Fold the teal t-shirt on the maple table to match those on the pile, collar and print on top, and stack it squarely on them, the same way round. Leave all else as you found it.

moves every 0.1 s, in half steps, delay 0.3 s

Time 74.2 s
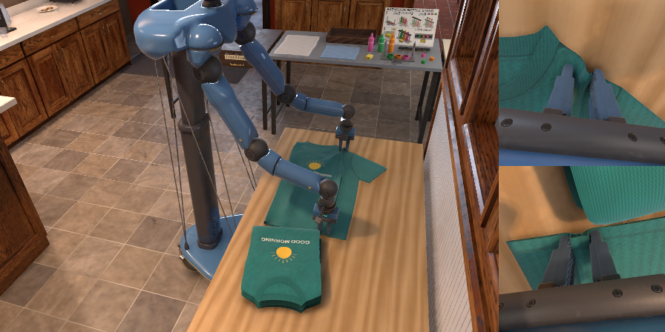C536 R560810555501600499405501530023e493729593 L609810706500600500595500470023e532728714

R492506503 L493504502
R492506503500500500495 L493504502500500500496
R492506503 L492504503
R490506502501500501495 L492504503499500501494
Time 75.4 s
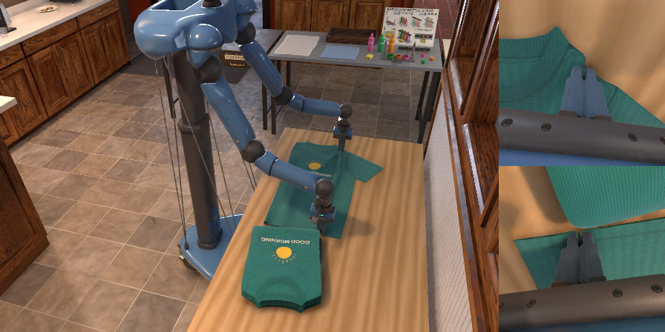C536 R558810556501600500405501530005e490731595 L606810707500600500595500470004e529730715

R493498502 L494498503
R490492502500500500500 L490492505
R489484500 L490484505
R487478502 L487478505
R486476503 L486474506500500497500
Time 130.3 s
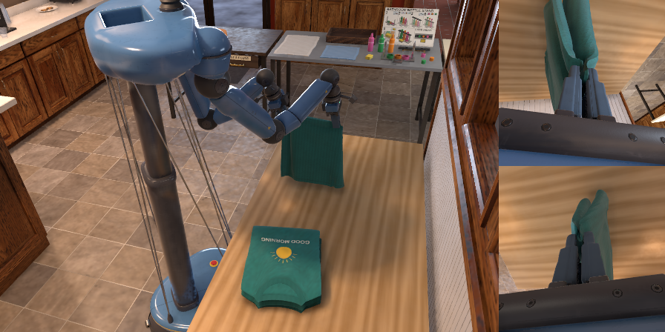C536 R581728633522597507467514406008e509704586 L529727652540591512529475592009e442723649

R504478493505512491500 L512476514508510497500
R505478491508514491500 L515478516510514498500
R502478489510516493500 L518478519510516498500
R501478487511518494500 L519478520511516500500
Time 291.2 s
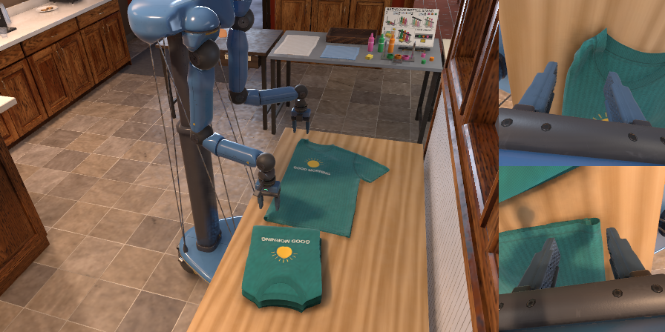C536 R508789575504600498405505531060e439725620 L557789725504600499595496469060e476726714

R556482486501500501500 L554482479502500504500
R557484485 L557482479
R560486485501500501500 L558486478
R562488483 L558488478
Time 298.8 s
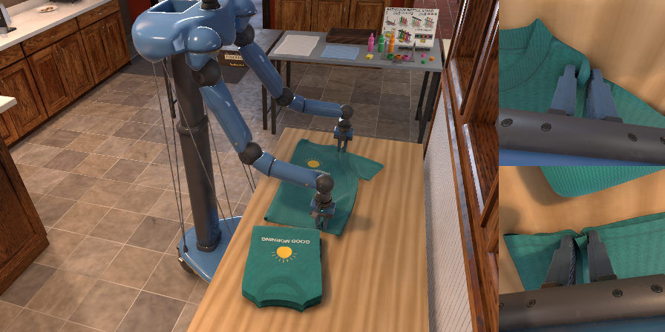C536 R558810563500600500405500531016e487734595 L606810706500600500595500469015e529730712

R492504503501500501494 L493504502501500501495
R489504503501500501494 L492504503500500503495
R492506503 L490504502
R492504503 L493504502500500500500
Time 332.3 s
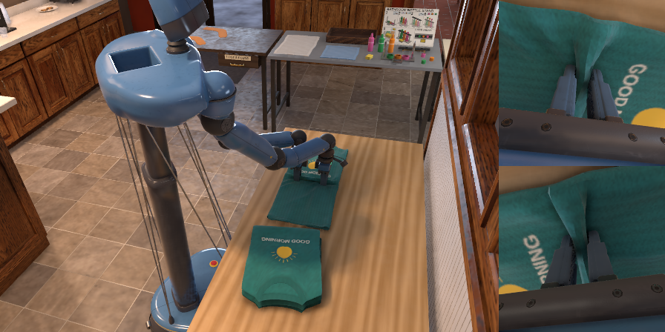C536 R573809637500600500467500406019e511737589 L542809648500600500534499594019e462749650

hold
R500504500500502500492 L497504500499500501492
R500504500500502500492 L497504500499500501492
L500504500
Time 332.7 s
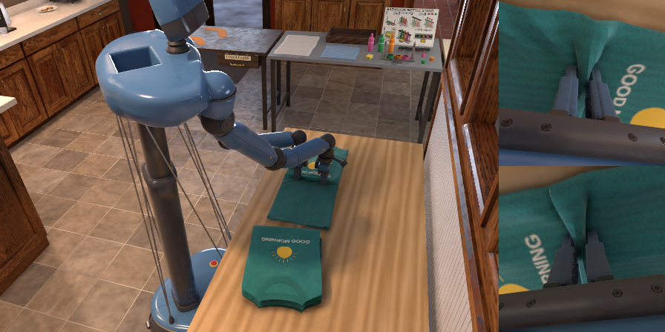C536 R573809637500600500467500406016e511737589 L542809648501600501534499594015e462749650

hold
hold
hold
hold
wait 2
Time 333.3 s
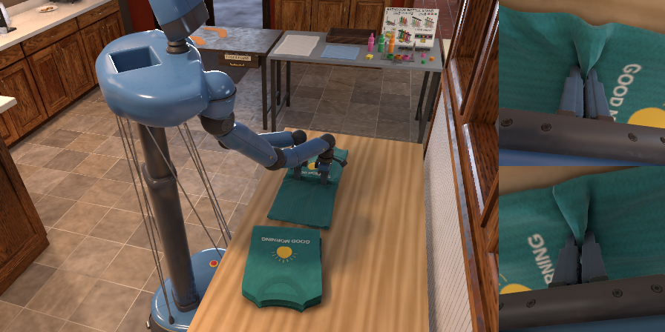C536 R573809637500600500466500406009e511737589 L542809648500600500534500594006e462749650

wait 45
R500502500 L499502499
R500492500e501488499 L499492499e497488500
R500478500e501472499 L500476500e499472499
R500462500e501462499 L500462500e500462500
R499450499e500460497 L497450500e500460500
R499448499e500460497 L497448500e499460499
R499454499e501460499 L500456500e500460500
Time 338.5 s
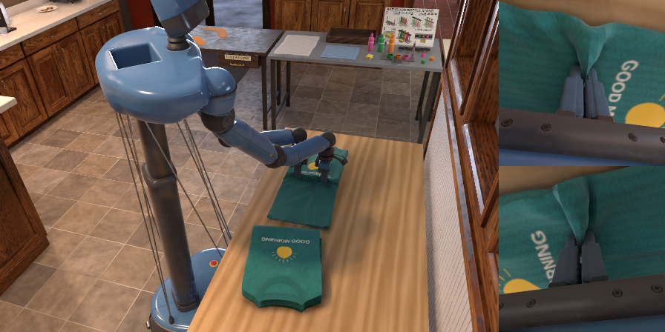C536 R573804637500600500466500406008e510732589 L542804648500600500534500594006e462744650

R500460500e501460499 L500462500e500460500
R500462500e503458500 L500460500e500460500
R500462500e503458500 L500460500e499460499
R500458500e500458500 L500458500e500460500
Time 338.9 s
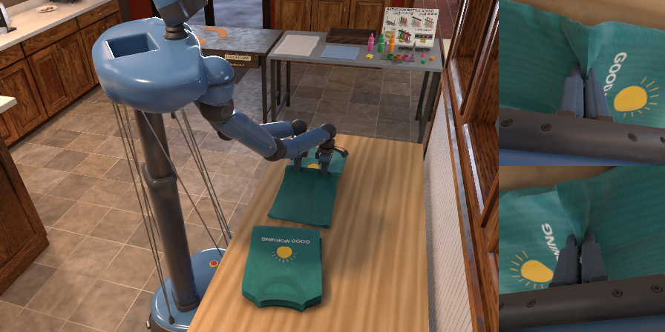C536 R573794637500600500466500406008e510723588 L542794648500600500534500594006e462735650

R500458500e501460499 L499460499e500460500
R499458499e500460500 L499460499e499460499
R499460499e500458500 L499462499e499460499
R500462500e501456501 L500462500e500460500
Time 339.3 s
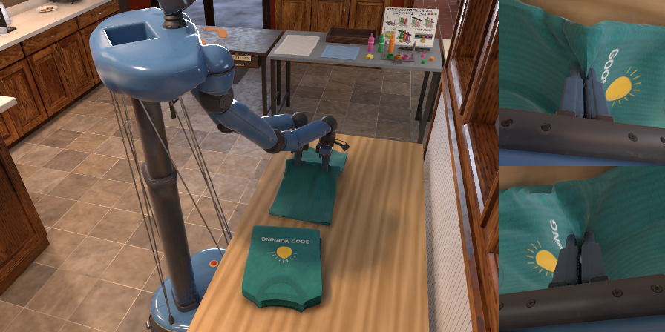C536 R573785637500600500466500406008e510714588 L542785648500600500534500594006e462726650

R500470500e504456501 L499470501e500460500
R500480500e503468500 L499480501e500470500
hold
hold
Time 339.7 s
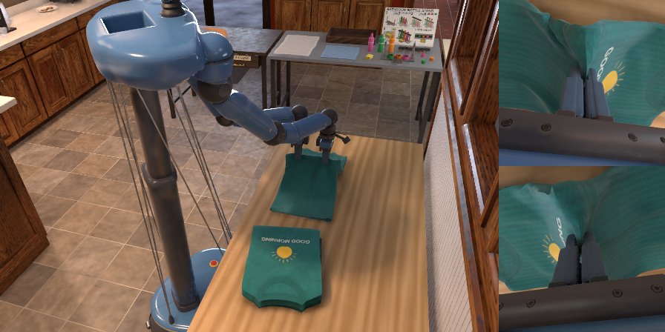C536 R573777637500600500466500406008e510704589 L542777648500600500534500594006e462717650

hold
hold
hold
hold
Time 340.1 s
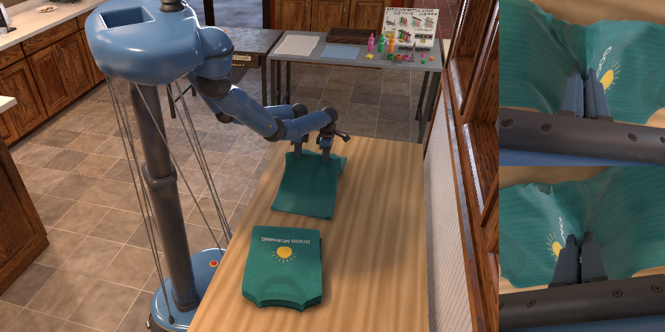C536 R573776637500600500466500406008e511703589 L542776648500600500534500594006e462715650

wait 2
R500492503501498501500 L501490501501498499500
R500482503503498500500 L501482501504498498500
R502476504 L500478503504500498500
R500474503504500498500 L500474506504500498500
R502470507507500498500 L502470507504500498500
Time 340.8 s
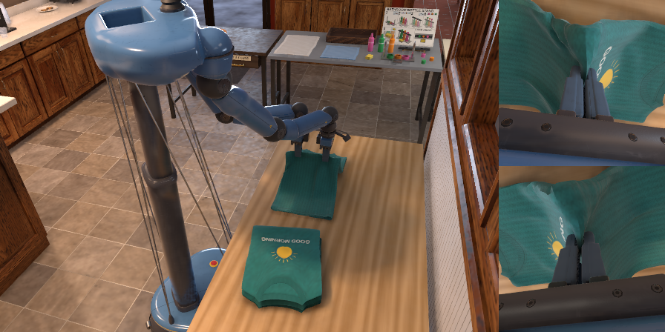C536 R573774638500600501467501406008e510703588 L542774648501600501533499594006e462715649

R502470507507500498500 L502468507507500498500
R502468507507500498500 L502466507508500497500
R502464507508500497500 L503464508508500497500
R503460508510500495500 L502462510510500498500
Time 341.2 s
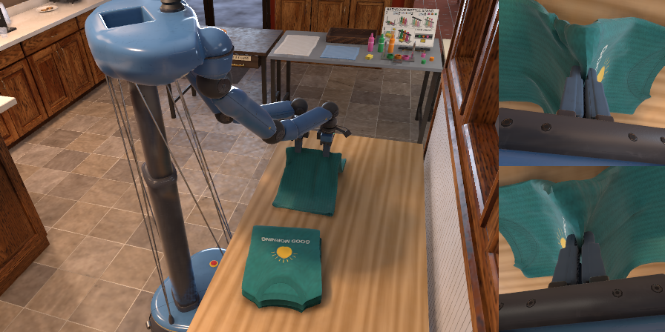C536 R573768639501600505467506406008e509705587 L543768650502600505533494594006e462716649

R503458511511500497500 L502460510511500497500
R502458513513500495500 L503458511515500495500
R505456513515500495500 L503454514517500494500
R505454515518500495500 L505452515518500495500
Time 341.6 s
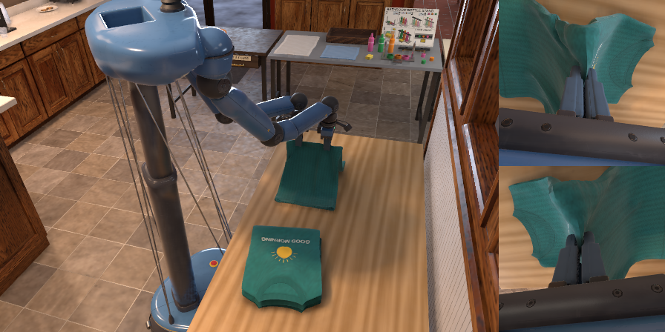C536 R574760641504599513467513406008e508706585 L543760652505599513533487594006e462715648

R505452515521500492500 L505454515520500493500
R505452515521500492500 L505452515521500492500
R505452518521500492500 L504452517522500493500
R507450520521500492500 L507450520522500493500
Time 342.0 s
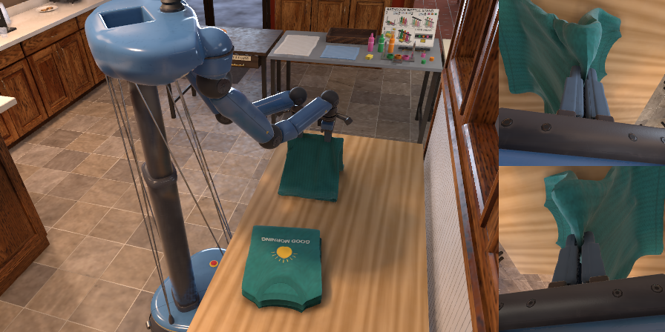C536 R575749644509596526468528409008e506708583 L545749655510596526532472591006e462715647

R508452521521500492500 L507452522521500492500
R508452524522500493500 L508452524521500492500
R508452524522500493500 L508452524521500495500
R508452524520500493500 L508452524520500493500
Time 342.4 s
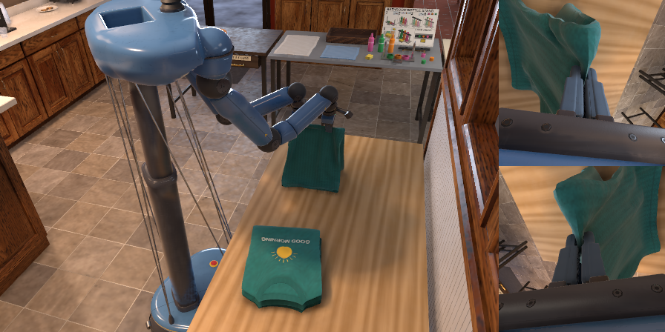C536 R577739649515590541470544415008e505710581 L546739659515590541530456585006e463715645

R507454525517500494500 L508454524517500494500
R508456527514500494500 L507456525515500495500
R510458525513500495500 L508458527514500497500
R511458524513502495500 L511460526513502495500
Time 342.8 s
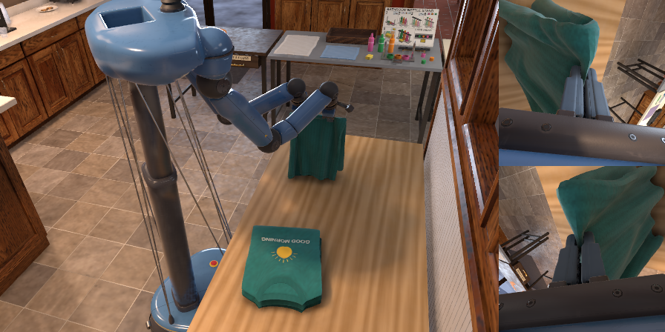C536 R578728654519582554473557423008e506710581 L548728665519582554527443577006e465714644

R509460522510504495500 L511460526510504495500
R509462519507504498500 L511462524506504497500
R511464515504506498500 L512464522504506498500
R510466509501508499500 L515466519503508500500
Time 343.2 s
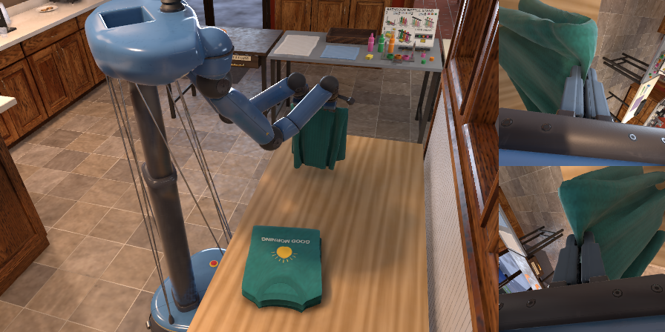C536 R581719660523577560474564428008e508708583 L550719671523576561527435571006e467712644

R512466505500510500500 L516468518500510500500
R513470504500512500500 L519470515500512500500
R513472501500512500500 L519472512500512500500
R514476497499512501500 L520474510500512500500
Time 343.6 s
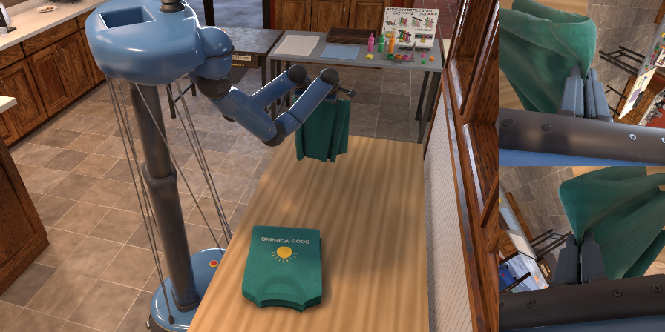C536 R583712662526575560470566431008e510705585 L554712675527575560530434569006e471710646

R514478497499514501500 L519478509499514501500
R511480497500514500500 L517480508499514501500
R507484495499510499500 L516482506499510499500
R504490496497506500500
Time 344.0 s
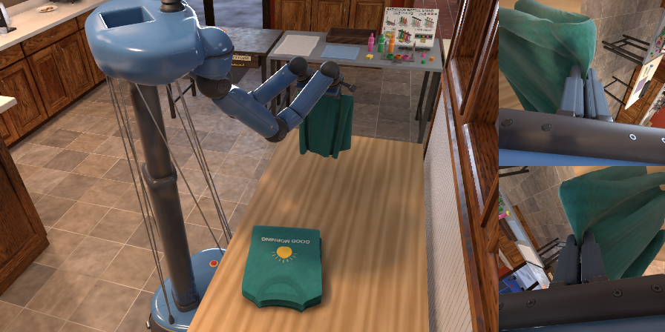C536 R586706662532576557463565434008e512702588 L558706678532576557538435566006e474708648

L500496500500502500500
R500498500
hold
L500500500
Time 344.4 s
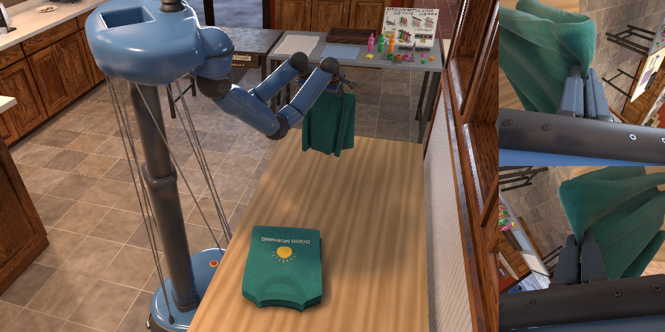C536 R588704661534577554459564435008e513701589 L560704679535576554541435564006e476707649

hold
hold
hold
hold
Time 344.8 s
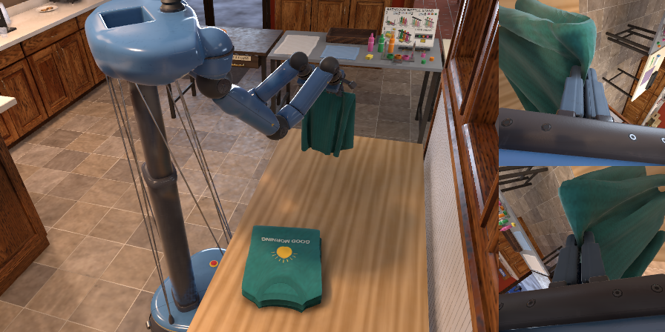C536 R588704661534577554459564435008e513701589 L560704679535576554541435564006e476707649

L499498499
hold
hold
hold
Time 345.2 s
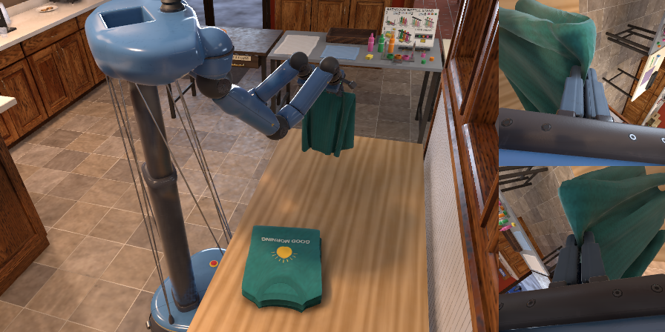C536 R588704661534577554459564435008e513701589 L560704679535576554541435564006e476707649

R499498501
hold
hold
hold
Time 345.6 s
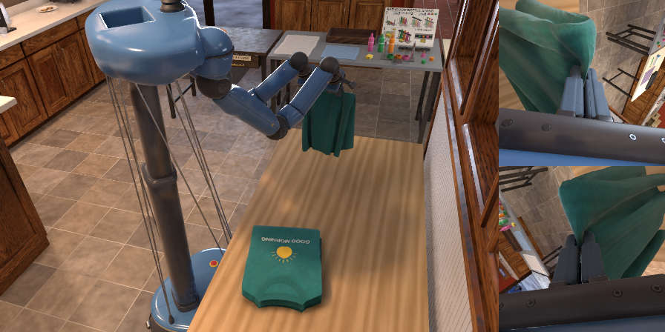C536 R588704662534577554459564435008e513701589 L560704679535576554541435564006e476707649

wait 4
R500498494500504500500 L501498499499504501500
R500498492499506501500 L504500498497508503500
R500500492497508503500 L506498500497508503500
R501498490497512503500 L506498500496510502500
R500498489497512503500 L507498498496512502500
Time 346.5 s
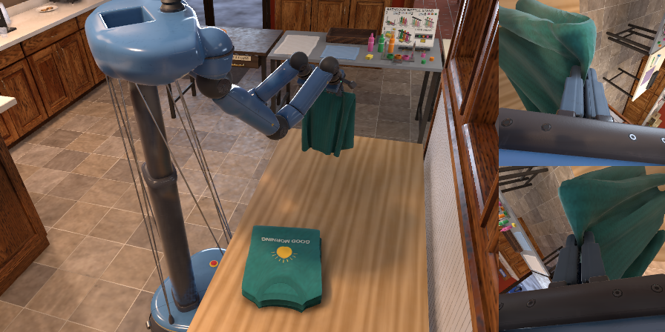C536 R588704661535577553458564436008e513701589 L561704679536577553543436564006e476707649

R498498487496512502500 L507500498497514503500
R498498485494514503500 L510500498497514503500
R498500485496516504500 L510498498496514502500
R499500486497516503500 L511498497496516504500
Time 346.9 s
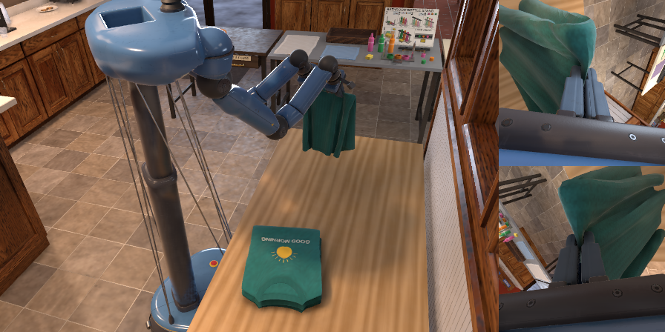C536 R588704659538579548451561438008e512701589 L563704678538579548549439562006e476706651

R499500483496518504500 L511500497496518504500
R498498482496520504500 L513500498496518504500
R496498483497518503500 L513498498496518504500
R496498483497520503500 L514498497497520503500
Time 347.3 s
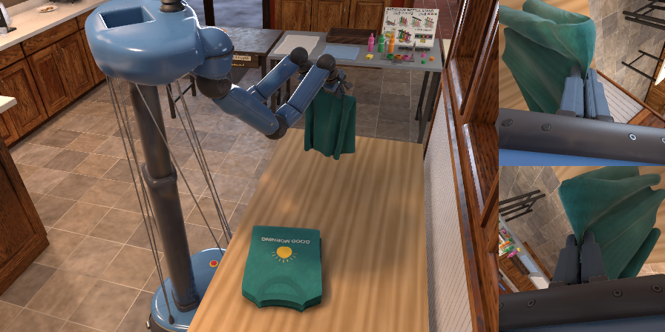C536 R588704655541582541442558442008e512701590 L565704678541581541558442557006e478705652

R498498482496522504500 L514498497497520503500
R495498482497520503500 L515498495499520501500
R495500482499520501500 L515498495499522501500
R495500482499522501500 L514498494499522501500
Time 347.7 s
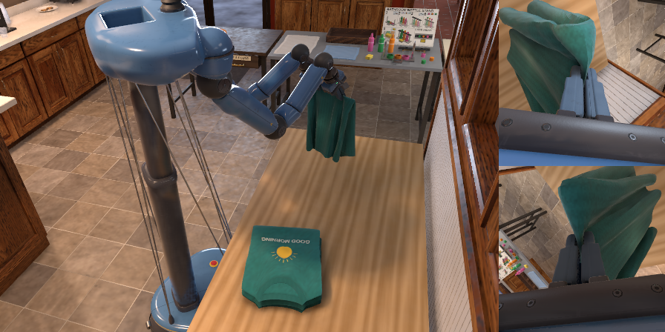C536 R587704651544584532432555451008e511701591 L568704677544584532568445549006e479704655

R495498482499522501500 L515498492500522500500
R494498483500522500500 L517498494500522500500
R491500483500522500500 L517498494500522500500
R492500485500522500500 L515500492500522500500
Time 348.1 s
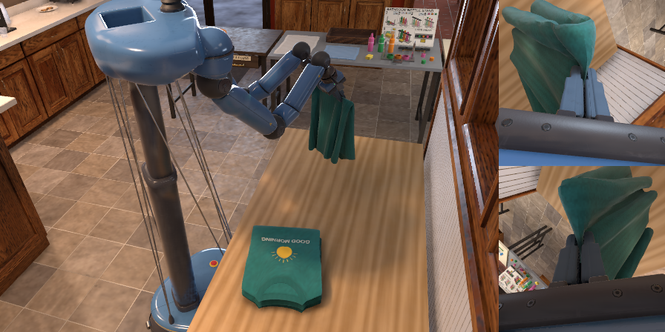C536 R586704647547585524424553462008e510702592 L572704676548585524576447538006e481703656

R492498485500522500500 L514500491500522500500
R492498485500522500500 L515498492500522497500
R494500486500520497500 L515498492500520497500
R492498488500520497500 L514498491500520500500
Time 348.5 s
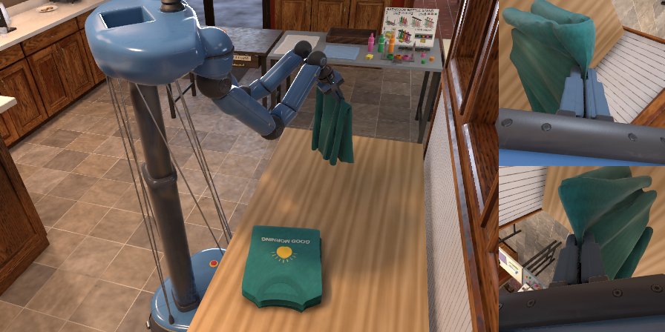C536 R585704644551585516419553475008e508703592 L576704675551585515581447524006e482701658

R491498489500520500500 L514498491501520499500
R492498488500518500500 L512498492500518497500
R494498489500518497500 L511500491500516497500
R493498490500518497500 L511498491500516497500
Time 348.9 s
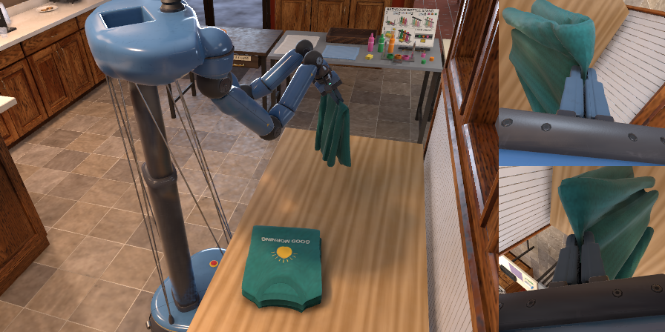C536 R583704641553584507417554488008e506703593 L579704673553584507584446511006e483700660

R491500492500516497500 L510498493500516497500
R493500493500514497500 L510498493500514497500
R495498493500514497500 L510498493500514497500
R495498493500512497500 L508498494500512497500
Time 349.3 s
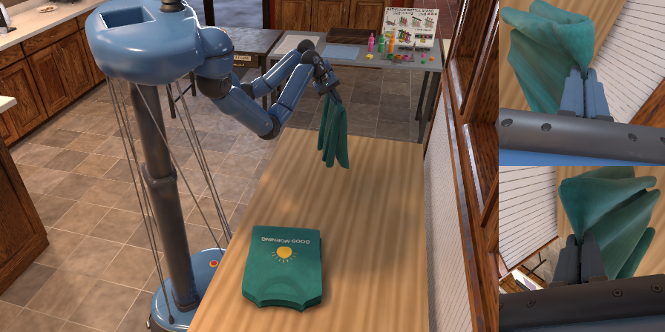C536 R582704639555584500416555500008e505704594 L582704671555583500583445500006e484699661

R494498495500510497500 L507498493500510497500
R494500495499510499500 L505498494500510497500
R496500496500508500500 L504498496499508499500
L500500497500504500500
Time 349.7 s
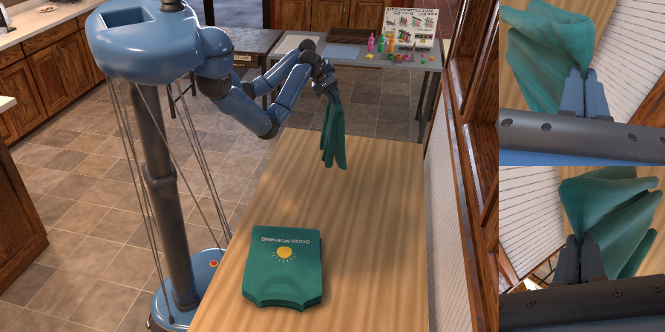C536 R581704637556582494418557508008e504704594 L584704670557582494582443492006e484698661

R499498499 L499500499
hold
hold
hold
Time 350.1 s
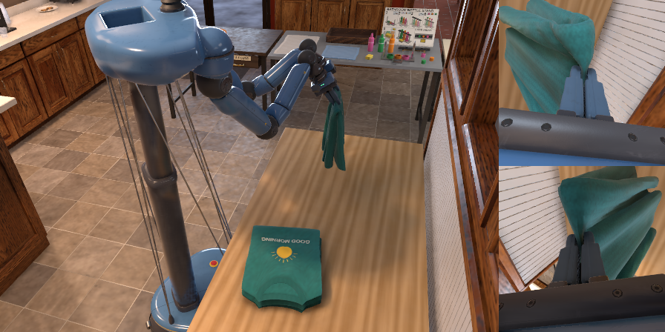C536 R580704637556582492419557511008e503704595 L585704669557582491581442488006e485698662

hold
L499498501
hold
L499498501
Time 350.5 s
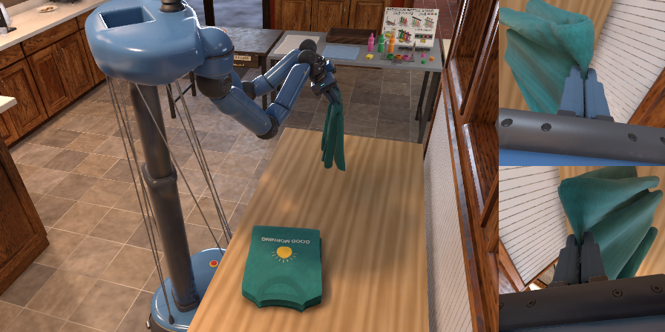C536 R580704637556582492419557511008e503704595 L585704669557582491581442488006e485698662

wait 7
B500501498
B500501492
B500502485
B500503478
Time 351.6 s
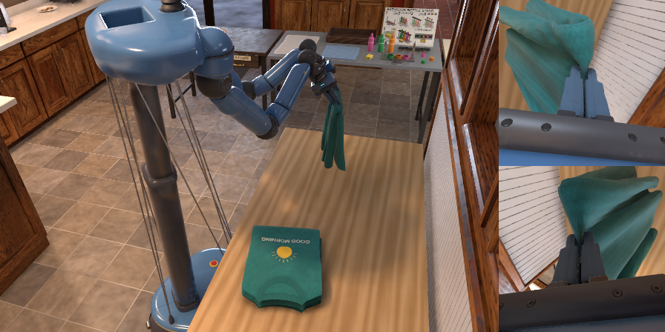C536 R580704637556582492419557511008e503704595 L585704669557582491581442488006e485698662

B500504471
B500504464
B500504458
B500505453
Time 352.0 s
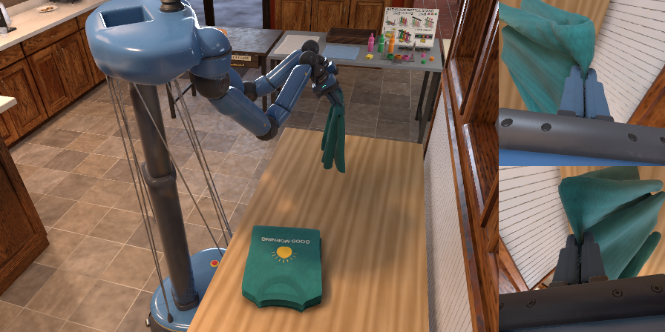C536 R582704629556582489419557516008e503704591 L589704661556582488580442484006e489698659

B499506447
B499507441
B500508437
B500508433
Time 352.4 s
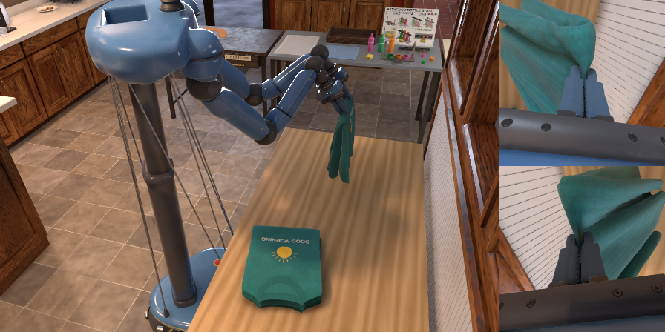C536 R585704609554582481422557527008e501704581 L596704640554582481577442473006e496698651

B500508429
B500509426
B500510423
B500509421
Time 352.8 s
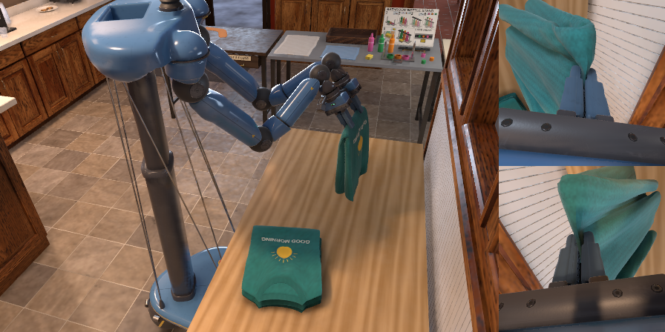C536 R583704580549582471429557542008e495704569 L600704607549582470570442458006e506698638

B500509420
B499509419
B499510418
R497498500499502499500 B500510419
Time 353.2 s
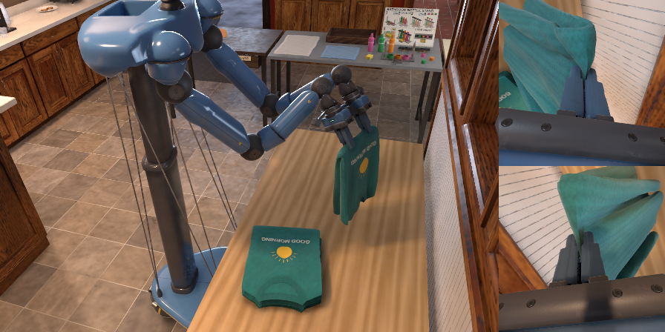C536 R574704545540582460441557558008e486704556 L597704568540582459558443442006e512698620

B500510420
B500509421
B500509424
B500508427
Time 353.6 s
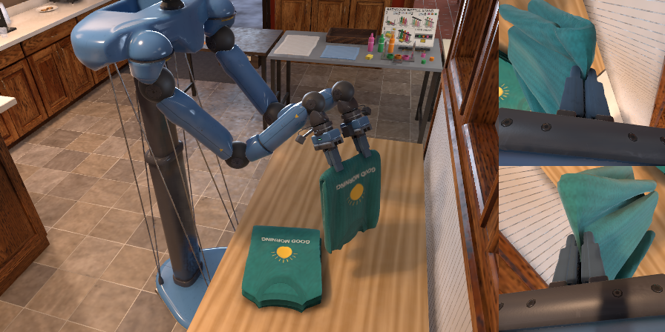C536 R555704513529582450459557571008e472704546 L583704529529582450542443429006e515698601

B500508430
R499498501 B500508434
B500507439
B499506444
